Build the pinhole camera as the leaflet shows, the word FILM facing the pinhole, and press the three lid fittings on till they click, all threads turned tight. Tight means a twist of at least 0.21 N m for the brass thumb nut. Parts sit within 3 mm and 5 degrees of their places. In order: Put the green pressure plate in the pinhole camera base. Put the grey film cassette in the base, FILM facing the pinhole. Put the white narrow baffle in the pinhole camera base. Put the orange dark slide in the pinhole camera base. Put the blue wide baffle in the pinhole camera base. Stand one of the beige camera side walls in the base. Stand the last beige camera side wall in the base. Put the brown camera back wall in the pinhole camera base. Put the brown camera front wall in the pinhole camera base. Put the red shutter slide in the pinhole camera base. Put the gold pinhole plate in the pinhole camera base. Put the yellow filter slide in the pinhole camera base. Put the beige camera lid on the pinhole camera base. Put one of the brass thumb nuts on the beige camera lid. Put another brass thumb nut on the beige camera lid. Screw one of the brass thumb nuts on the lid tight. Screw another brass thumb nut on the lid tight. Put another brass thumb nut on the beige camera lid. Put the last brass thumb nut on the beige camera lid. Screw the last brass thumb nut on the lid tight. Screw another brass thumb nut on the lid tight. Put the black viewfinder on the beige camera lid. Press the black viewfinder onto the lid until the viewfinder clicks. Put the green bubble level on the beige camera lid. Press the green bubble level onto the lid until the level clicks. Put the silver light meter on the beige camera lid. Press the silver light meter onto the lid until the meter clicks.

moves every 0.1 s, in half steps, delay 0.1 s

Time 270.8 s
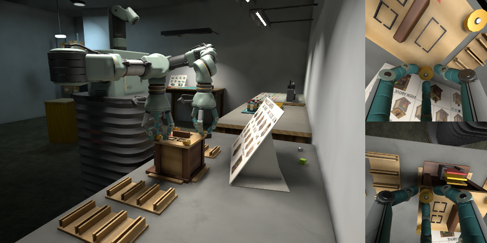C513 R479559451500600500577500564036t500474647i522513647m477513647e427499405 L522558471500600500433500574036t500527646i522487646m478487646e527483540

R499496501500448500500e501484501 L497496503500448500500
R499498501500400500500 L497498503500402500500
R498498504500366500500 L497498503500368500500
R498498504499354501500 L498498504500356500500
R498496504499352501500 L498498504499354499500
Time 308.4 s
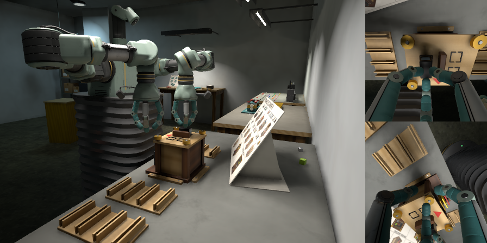C513 R471549444500600500494500600036t500474646i523513646m477514646e414488403 L504551469500600500506500400013t500514647i511494646m486492647e526490536

Lt500495500i496502500m504502500
Lt500495500i495503500m504502500
Lt500495500i495503500m504503500
Lt500495500m504503500
L500498503i497502499m505503500
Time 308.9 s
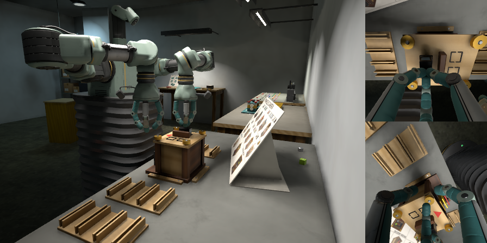C513 R471549444500600500494500600036t500474646i523513646m477514646e414488403 L504551469500600500506500400001t500508647i506496648m491495647e526490536

L500504503499500499500m505503500
L501512501t500494497i493505496m505503497
L500520503i494504496
L500524503t500495497i494504497m504502497
L500532503t500491495i490507493m510505494
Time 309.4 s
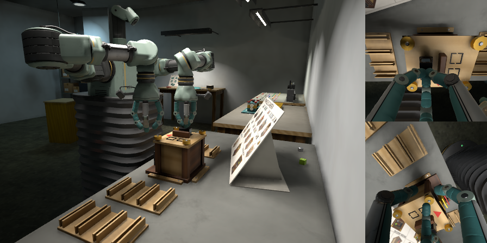C513 R471548444500600500494500600036t500474646i523513646m477514646e414488403 L504552469500600499506499400000t500506648i505496648m492496647e526491536

L500536503t500483491i480513486m519511487
L500538503t500477485i472518477m527515478
L498536504
Lm526516479
Li474518479
hold
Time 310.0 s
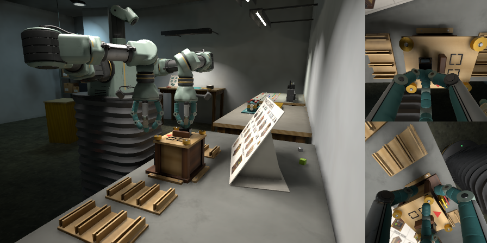C513 R470548444500600500494500600036t500474646i523513646m477514646e414488403 L504553469501600498506498400000t500504646i504495646m494496646e526491536

hold
R501486501e500488500 L497522506e499518496
R501470501e500472500 L497506506e499504496
R501454501e500456500 L497488506m526515480e499486496
R500448503e500450500 L497474506e500470497
R496458504e501458499 L497466506i474518478e500466497
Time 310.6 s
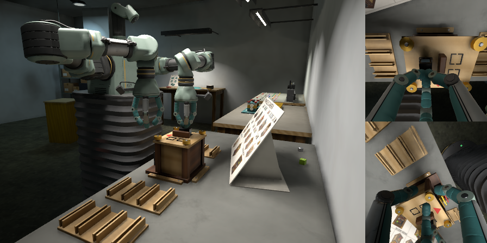C513 R471544444500600500494500600036t500474646i523513646m477514646e414485403 L504552469500600500506500400000t500504646i504495647m493496646e526491536

R494476505
Lm526515479
hold
hold
R501496501 L501496501
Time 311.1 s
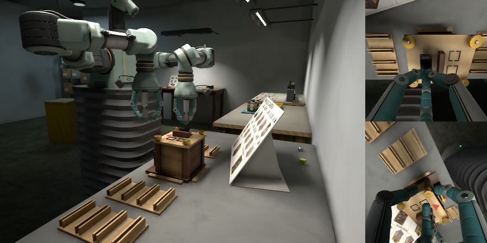C513 R470540444500600500494500600036t500474646i523513646m477514646e414479403 L504549469500600500506500400000t500505646i504495647m493496646e527486536

Lt500479487m526515480
L498492504t500486491i482512486m518510487
L498478504t500493495i490507493m510505494
L498462510t500498498i496503498m503502498
L502450526
